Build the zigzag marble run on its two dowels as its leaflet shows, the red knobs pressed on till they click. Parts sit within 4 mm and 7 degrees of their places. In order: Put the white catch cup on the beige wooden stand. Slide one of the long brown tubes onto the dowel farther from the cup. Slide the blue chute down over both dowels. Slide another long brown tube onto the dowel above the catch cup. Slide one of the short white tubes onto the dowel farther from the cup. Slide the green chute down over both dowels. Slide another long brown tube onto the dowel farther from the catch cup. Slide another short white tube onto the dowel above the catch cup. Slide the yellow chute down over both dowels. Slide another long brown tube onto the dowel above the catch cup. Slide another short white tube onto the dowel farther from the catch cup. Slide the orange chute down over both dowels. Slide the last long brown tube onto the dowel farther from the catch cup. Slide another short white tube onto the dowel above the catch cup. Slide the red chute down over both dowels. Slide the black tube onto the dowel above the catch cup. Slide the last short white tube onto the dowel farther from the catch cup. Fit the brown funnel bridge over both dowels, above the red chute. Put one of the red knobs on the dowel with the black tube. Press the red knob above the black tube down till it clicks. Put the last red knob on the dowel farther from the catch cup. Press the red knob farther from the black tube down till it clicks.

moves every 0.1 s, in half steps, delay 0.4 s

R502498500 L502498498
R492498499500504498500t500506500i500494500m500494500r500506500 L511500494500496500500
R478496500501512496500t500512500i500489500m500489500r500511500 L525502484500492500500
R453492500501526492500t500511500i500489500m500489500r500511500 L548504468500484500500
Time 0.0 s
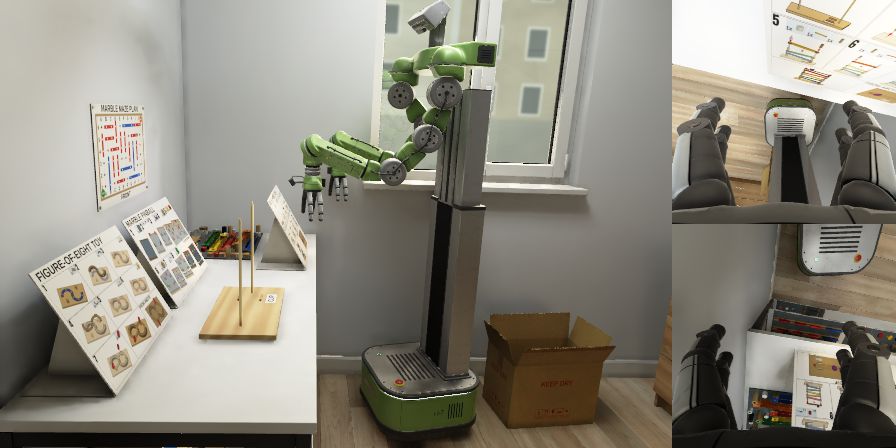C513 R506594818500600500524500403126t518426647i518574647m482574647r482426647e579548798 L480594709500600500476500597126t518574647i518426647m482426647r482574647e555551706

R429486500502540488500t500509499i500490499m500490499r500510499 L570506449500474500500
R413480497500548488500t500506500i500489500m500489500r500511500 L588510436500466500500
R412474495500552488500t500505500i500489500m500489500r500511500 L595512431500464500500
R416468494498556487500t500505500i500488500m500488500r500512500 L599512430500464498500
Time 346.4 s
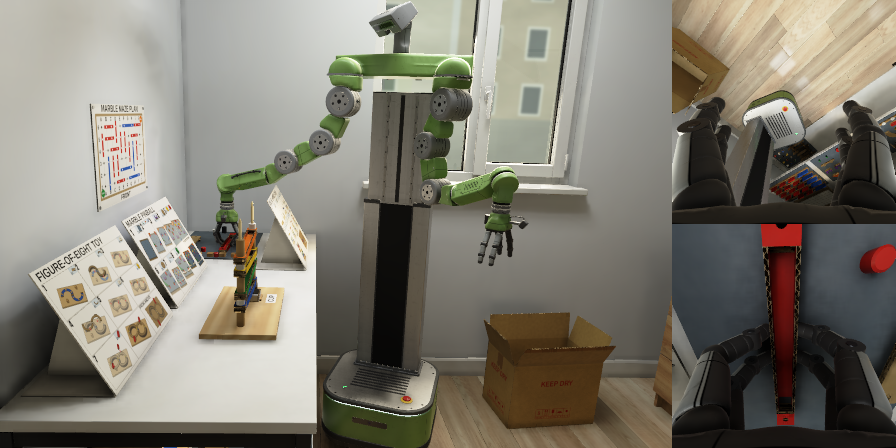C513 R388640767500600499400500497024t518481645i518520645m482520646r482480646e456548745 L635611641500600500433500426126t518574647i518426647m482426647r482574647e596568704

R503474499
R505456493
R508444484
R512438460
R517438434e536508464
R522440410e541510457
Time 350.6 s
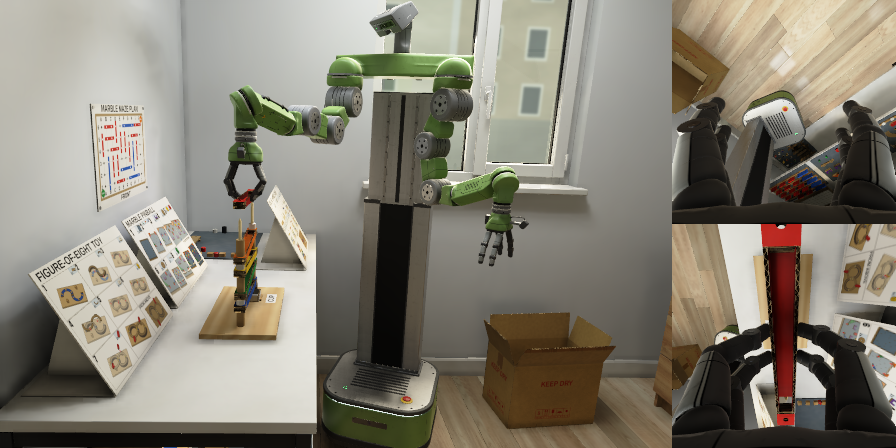C513 R438558587500600494400500497023t518481645i518520645m482520646r482480646e473506659 L636611641500600500433500426126t518574647i518426647m482426647r482574647e596568704

hold
R500498506
hold
hold
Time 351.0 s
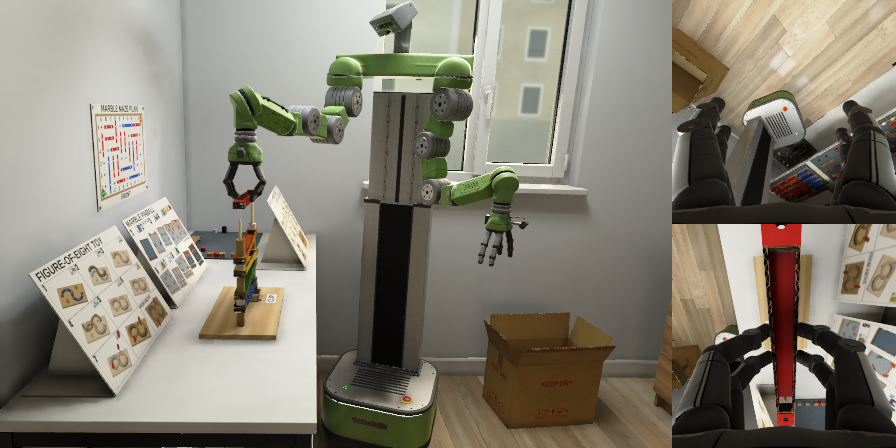C513 R438558587500600494400500497023t518481645i518520645m482520646r482480646e473507659 L636611641500600500433500426126t518574647i518426647m482426647r482574647e596568704

hold
R503502503
R503504503498500499500
R503506503
R501508503
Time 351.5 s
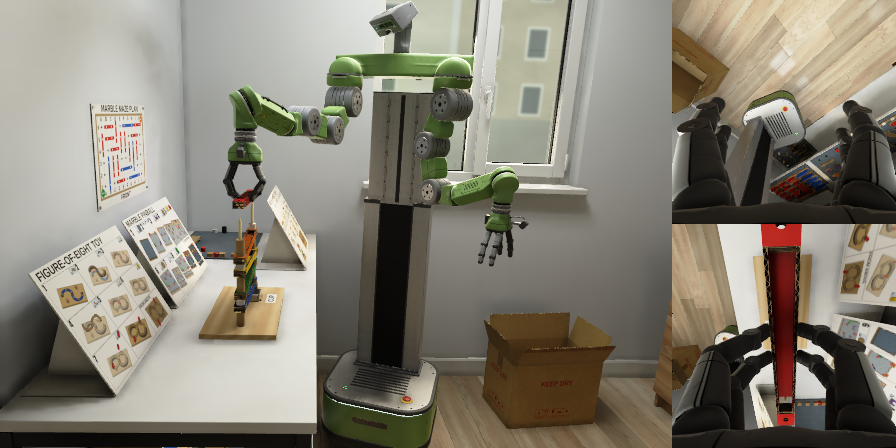C513 R438558588500600494400500497023t518481645i518520645m482520646r482480646e473507660 L636611641500600500433500426126t518574647i518426647m482426647r482574647e596568704

R502508501
R502508501497500501500
R501508503
R501510503
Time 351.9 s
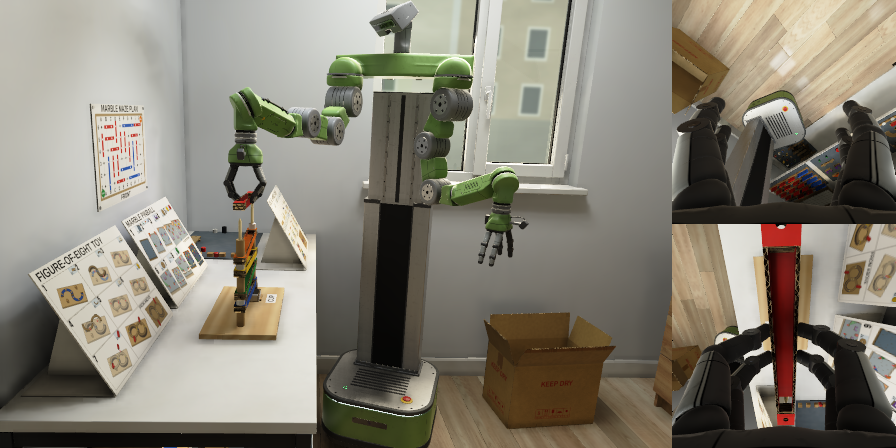C513 R438559588500600493400500497023t518481645i518520645m482520646r482480646e473508660 L636611641500600500433500426126t518574647i518426647m482426647r482574647e596568704

R501510503
R503510503
R503508503
R501508503
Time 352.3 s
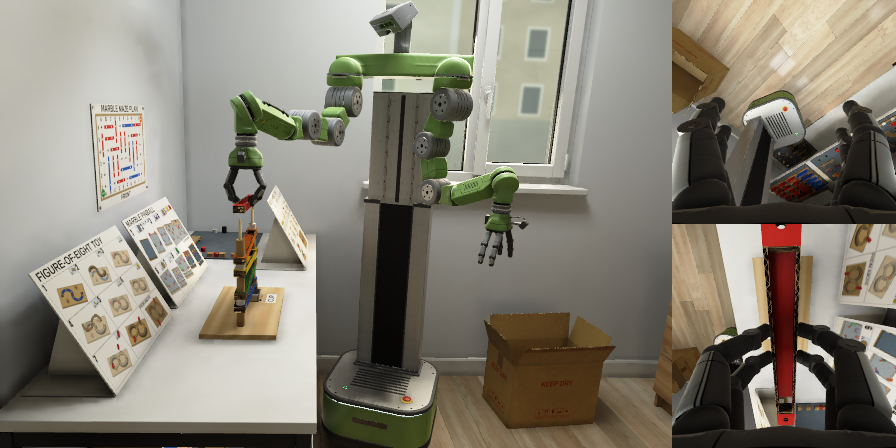C513 R438562587500600492400500497023t518481645i518520645m482520646r482480646e473510660 L636611641500600500433500426126t518574647i518426647m482426647r482574647e596568704

R501508503
R501510504
R501510503
R501508503
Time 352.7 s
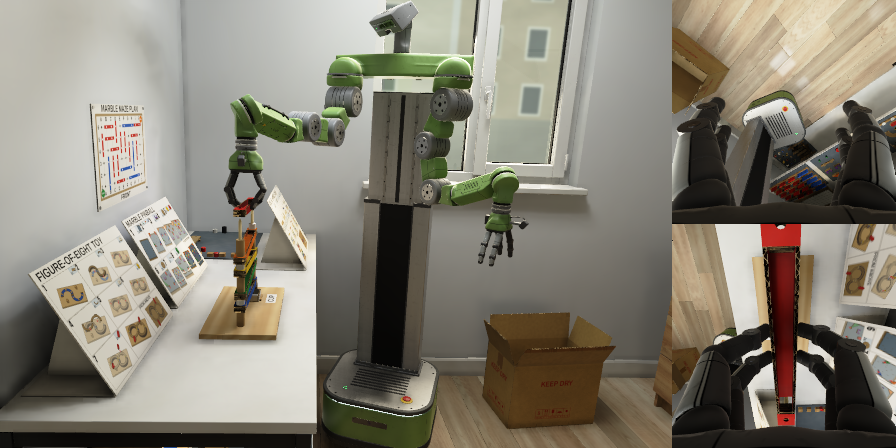C513 R438564587500600492400500497023t518480645i518520645m482520646r482480646e473511661 L636611641500600500433500426126t518574647i518426647m482426647r482574647e596568704

R501508503
R501508503
hold
R501500503
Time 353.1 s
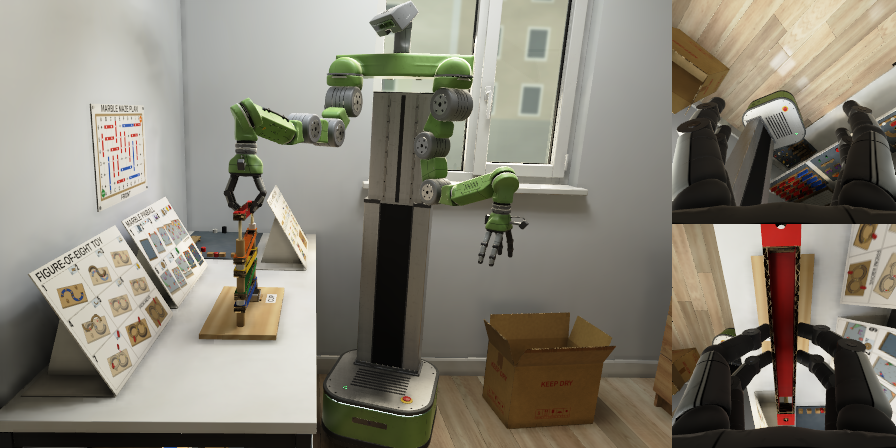C513 R438566587500600492400500497023t518480645i518520645m482520646r482480646e473512661 L636611641500600500433500426126t518574647i518426647m482426647r482574647e596568704

hold
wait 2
R501508503
R501520503
R501532503501498498500
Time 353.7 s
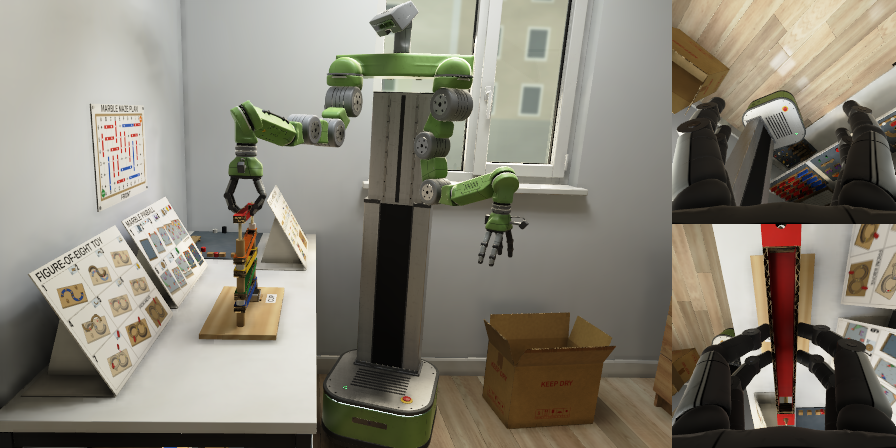C513 R438568587500600492400500497023t518481645i518520645m482520646r482480646e473513661 L636611641500600500433500426126t518574647i518426647m482426647r482574647e596568704

R501538503
R501536503500500500500
R501528504
R501516504
R503506503
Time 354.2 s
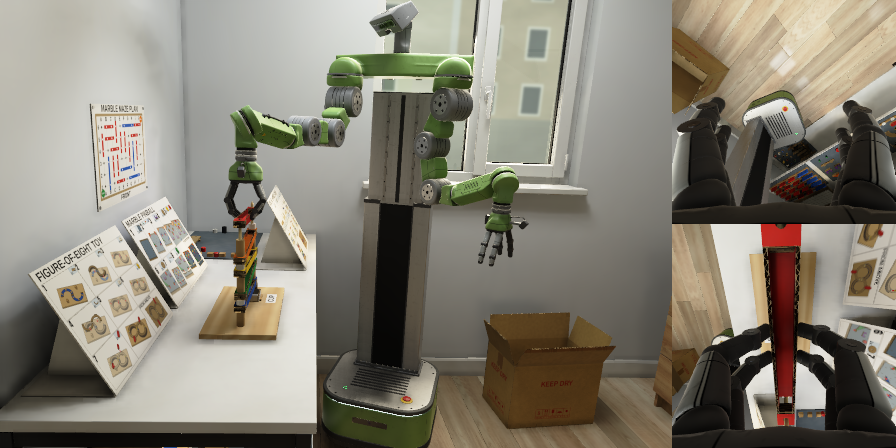C513 R438572587501600493400500497023t518481645i518520645m482520646r482480646e473515661 L636611641500600500433500426126t518574647i518426647m482426647r482574647e596568704

Ri500475489r500526489
R501500503
hold
hold
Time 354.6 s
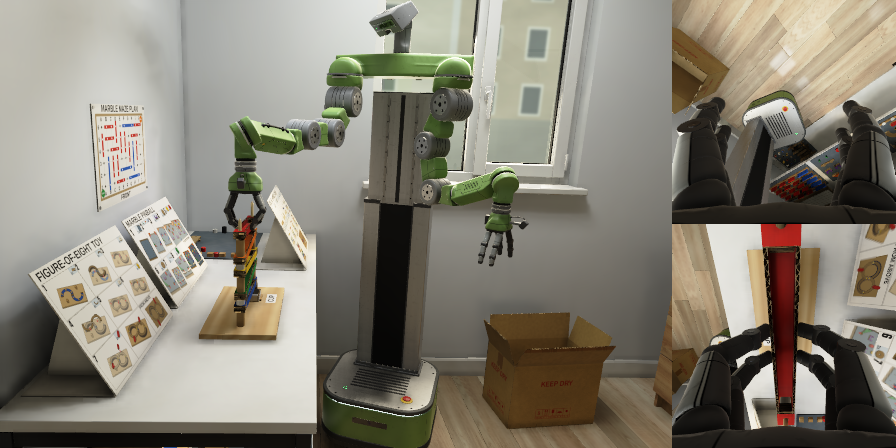C513 R438578588501600493400500497023t518481645i518520645m482520646r482480646e473518661 L636611641500600500433500426126t518574647i518426647m482426647r482574647e596568704

Rt500498499i500496498m500494497r500505498
Rt500487500i500511500m500511500r500489500
Rt500482499i500510499m500510499r500490499
Ri500511499m500511499r500491498
Rt500500501i500505500m500506500r500495500
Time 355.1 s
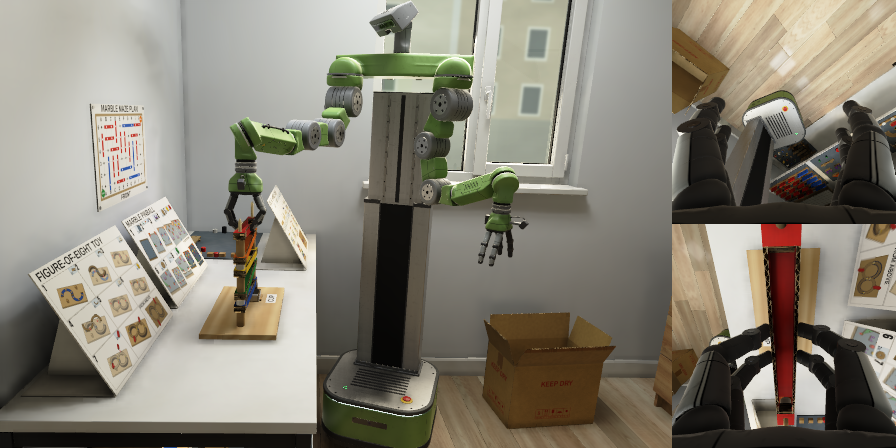C513 R438579587501600493400500497023t518481645i518520645m482520646r482480646e473518661 L636611641500600500433500426126t518574647i518426647m482426647r482574647e596568704

Rt500507501i500500501m500500501r500500501
Rt500508502i500497502r500502502
Rm500497501r500503501
hold
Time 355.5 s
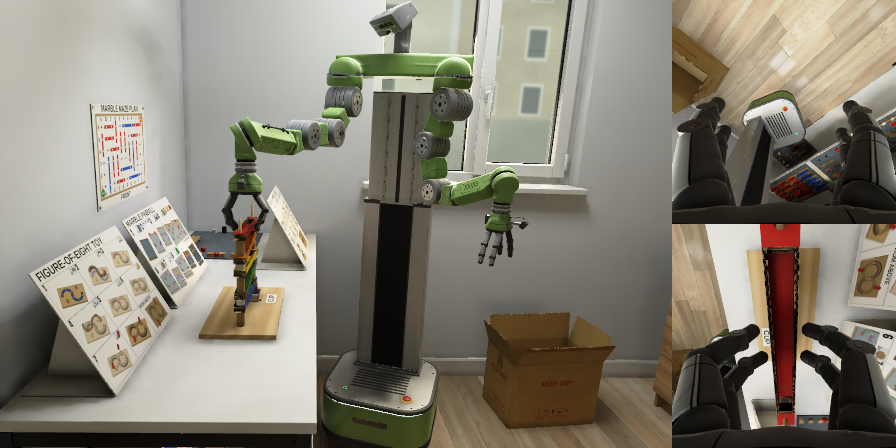C513 R438579588501600493400500497049t518464645i518529645m482529645r482471645e473518661 L636611641500600500433500426126t518574647i518426647m482426647r482574647e596568704

hold
hold
R501488503t500502499i500498500m500498500r500502500
R503476503t500505499i500494499m500494499r500506499
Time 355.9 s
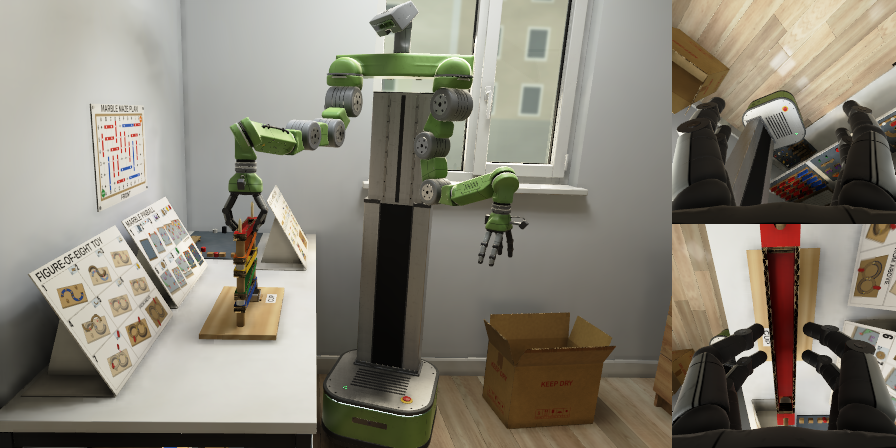C513 R438579588501600493400500497042t518471647i518529646m482529646r482471646e473518661 L636611641500600500433500426126t518574647i518426647m482426647r482574647e596568704

R503452503t500502500i500498500m500498500r500501500
R503430503498502499500t500505499i500494499m500494499r500506499
R501410503t500499501i500502501m500501501r500499501e498458495
R501406503e496450492
R501422503e495452490
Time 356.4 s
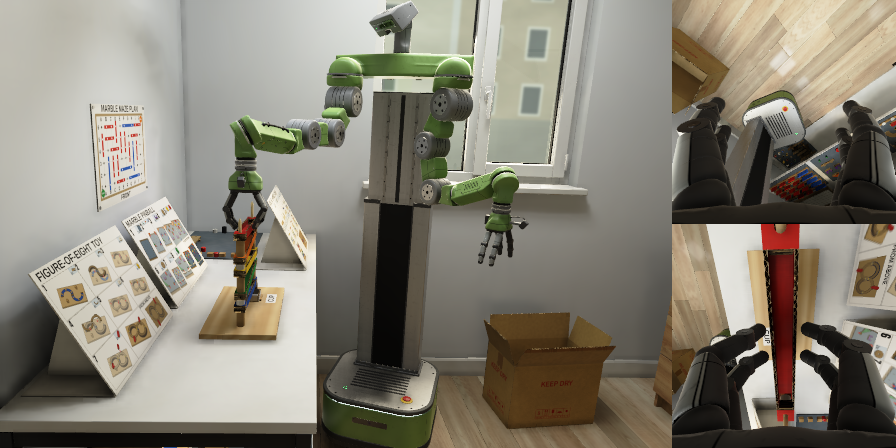C513 R438577588500600493400500497036t518474646i518526646m482526646r482474646e473517661 L636611641500600500433500426126t518574647i518426647m482426647r482574647e596568704

R501448503503498499500t500499500i500501500e495462490 Le503504497
R501476503
hold
hold
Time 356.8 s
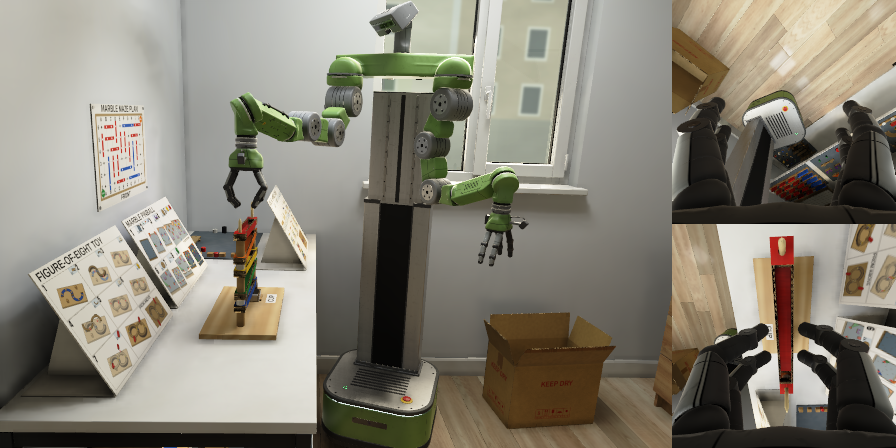C513 R438560588500600491400500498034t518475647i518525647m482524647r482475646e473509661 L636611641500600500433500426126t518574647i518426647m482426647r482574647e596567704

hold
B500500499
B498500492
B494500479
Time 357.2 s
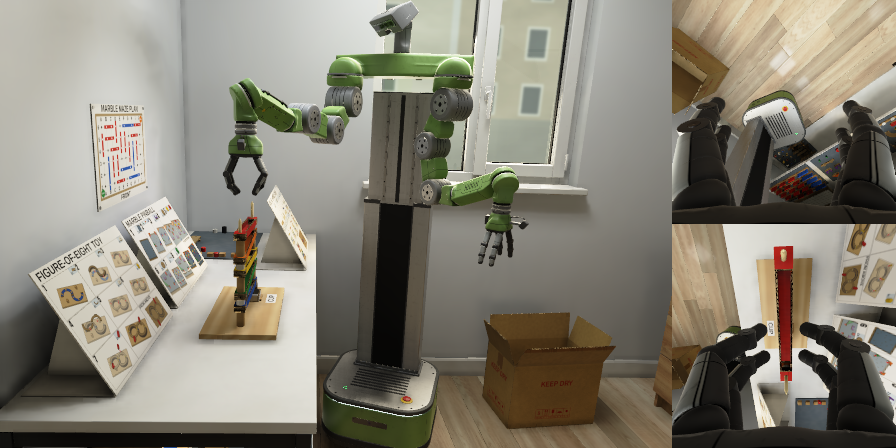C513 R438553587501600493400501497036t518474647i518526647m482525647r482475647e473505660 L636611641500600500433500426126t518574647i518426647m482426647r482574647e596568704

B489501464
B485502451
B482502440
B480502432
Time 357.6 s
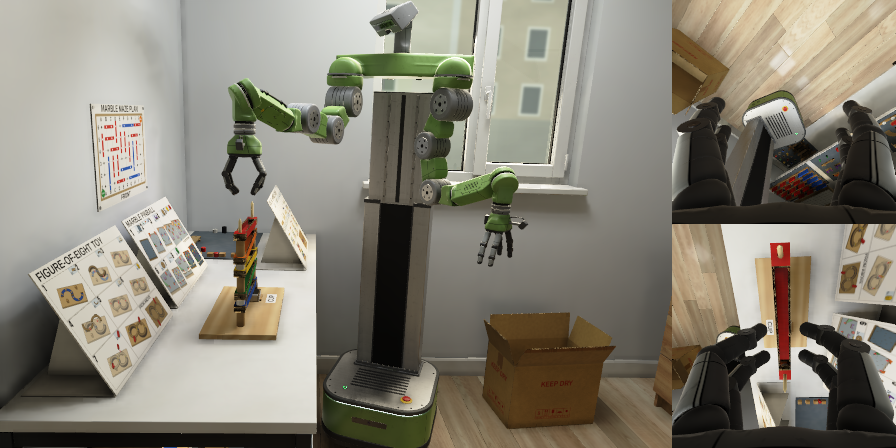C513 R436553590501600493400501498036t518474647i518526647m482525647r482475647e472505661 L634611640500600500432500427126t518574647i518426647m482426647r482574647e596568704

B479502427
B478503425
B479503428
B480502433
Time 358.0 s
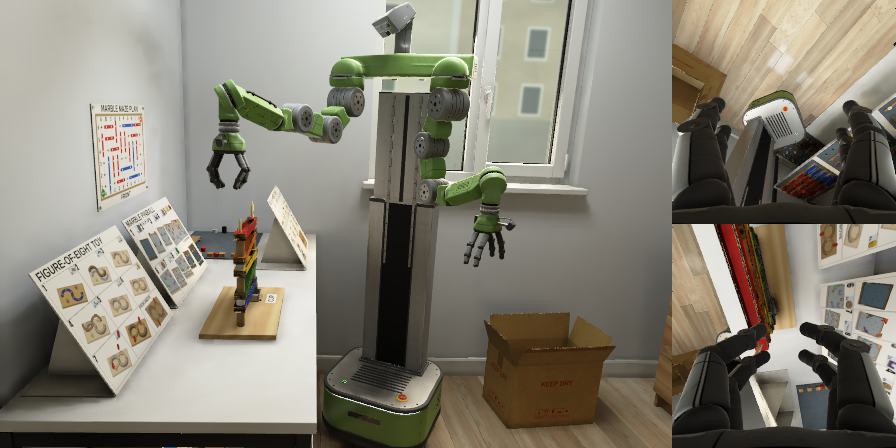C513 R419553616500600493401501513036t518474647i518526647m482525647r482475647e466505679 L623611636500600500422500438126t518574647i518426647m482426647r482574647e594568705

B483501442
B486501453
B491501467
B495501481
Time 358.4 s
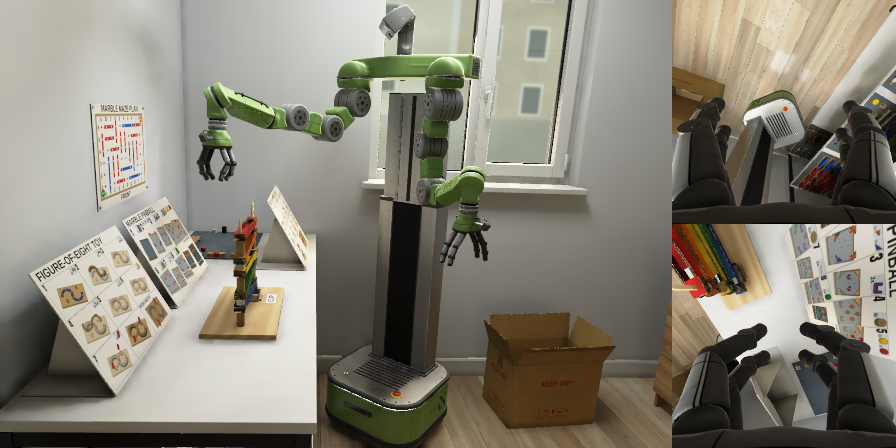C513 R402553657498600493406501534036t518474647i518526647m482525647r482475647e461505708 L605611633500600500410500456126t518574647i518426647m482426647r482574647e592568706

B498499490
B500494486
B502487473
R498498509500500500500 B502480457
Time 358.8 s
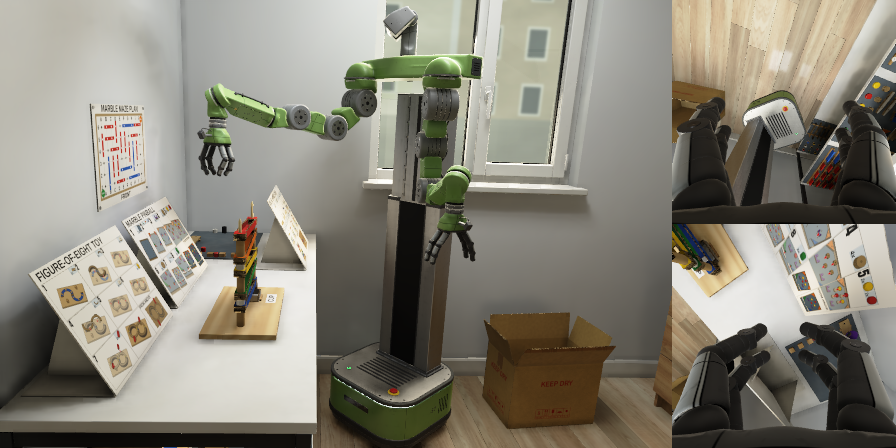C513 R397553683497600493411501546036t518474647i518526647m482525647r482475647e461505728 L595611633500600500405500468126t518574647i518426647m482426647r482574647e591568707

B501475445
B501470435
B501467429
B501467426
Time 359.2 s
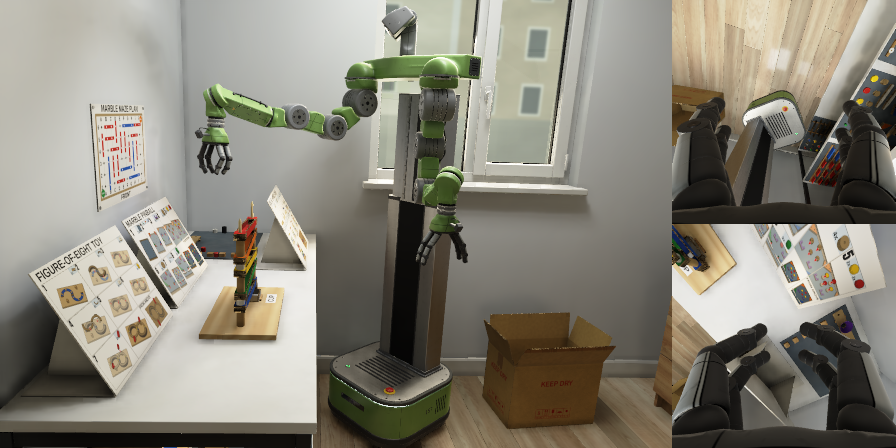C513 R391553694496600494414500551036t518474647i518526647m482525647r482475647e459505735 L586611633500600500404500473126t518574647i518426647m482426647r482574647e588568708

B501468427
B501469431
B501472438
B501477449
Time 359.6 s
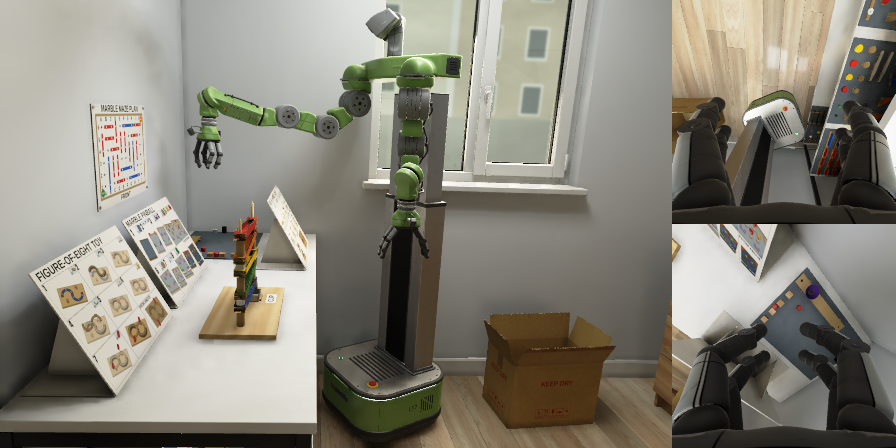C513 R375554741496600494425501567036t518474647i518526647m482525647r482475647e451504765 L555611643500600500400500493126t518574647i518426647m482426647r482574647e572568715

B501483462
B501490477
hold
hold
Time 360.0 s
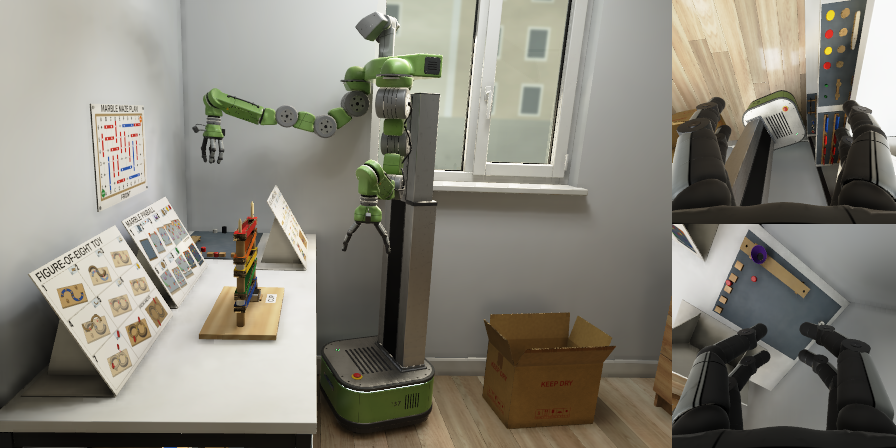C513 R369553789495600495440501580036t518474647i518526647m482525647r482475647e448504799 L526611658500600500401500512126t518574647i518426647m482426647r482574647e557568726

hold
hold
hold
hold
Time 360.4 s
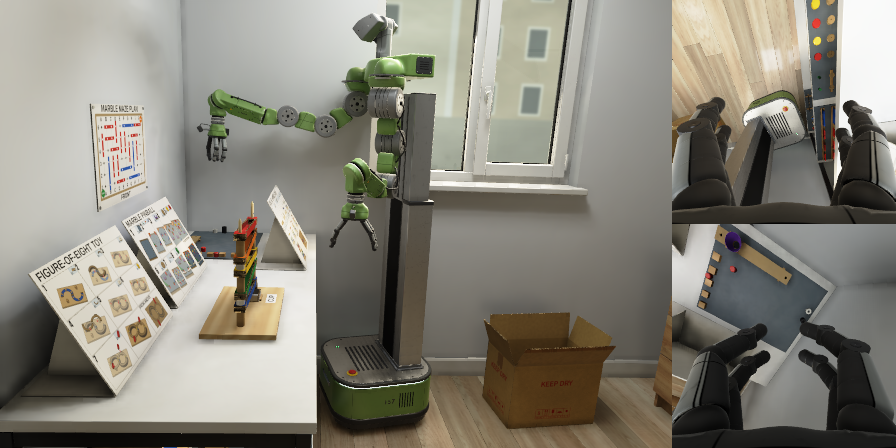C513 R369553803495600495444501583036t518474647i518526647m482525647r482475647e449504812 L519611664500600500402500518126t518574647i518426647m482426647r482574647e551568730

L501498504
R503506500e497506500 L501506502e499508498
R503516498e497518500 L503518498e499518498
R505528496e499530498 L503530498e499530498
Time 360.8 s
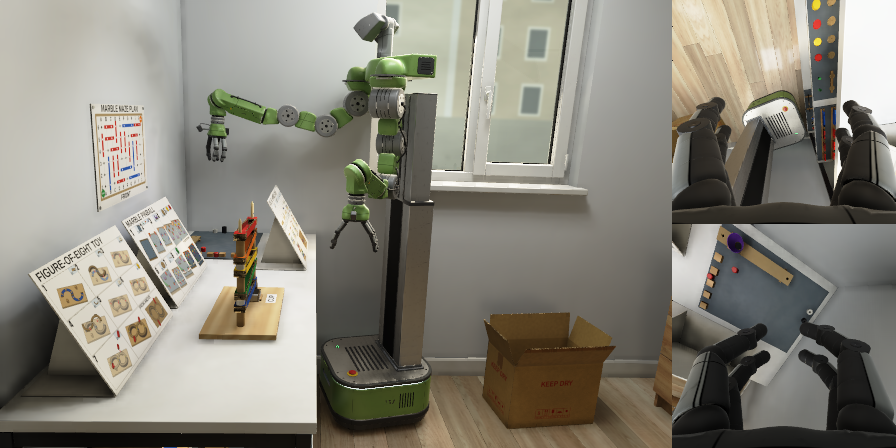C513 R369553802494600496444501583036t518474647i518526647m482525647r482475647e449504811 L519611663500600500402500518126t518574647i518426647m482426647r482574647e552568730

R503536498e499538498 L502540499e499538498
R503548500e499544498 L500548500e500544500
R502552503e500548500 L501552502e500546500
R502550503e500548500 L501550502e500548500
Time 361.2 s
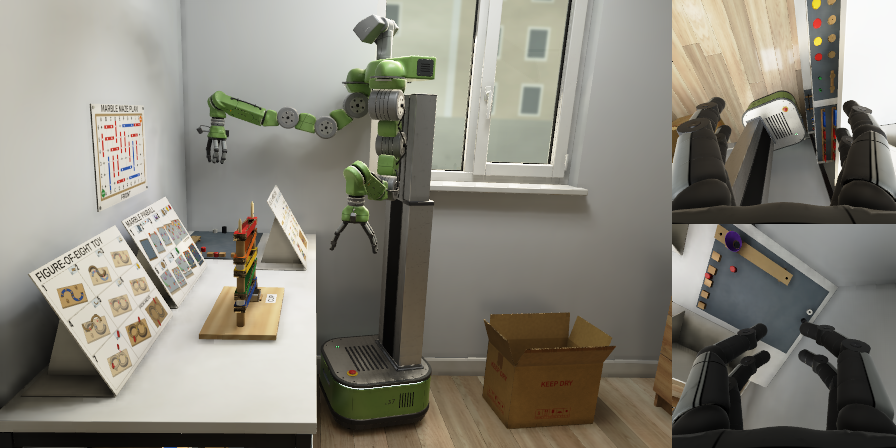C513 R369556802494600495444501583036t518474647i518526647m482525647r482475647e448506811 L519613663500600500402500518126t518574647i518426647m482426647r482574647e552569730

R503544500e497546500 L503546500e500548500
R504544499e497546500 L503546500e499546498
R504544499e499546498 L503546500e500546500
R503544500e497544500 L503546500e499546498
